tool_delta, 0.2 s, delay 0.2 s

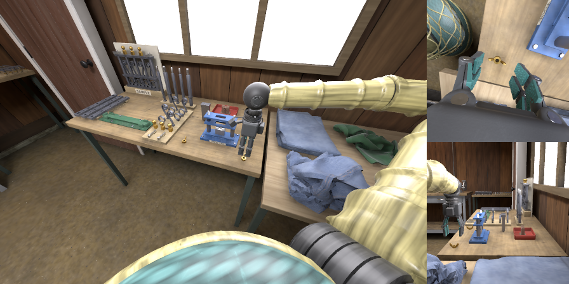R 141 432 442, 0 100 0, 33 0 95, 64. Base. Head -21 42. Camera 513, 0 67 74, 100 0 0

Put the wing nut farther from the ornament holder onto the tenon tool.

R500499527500500500500 B500500500
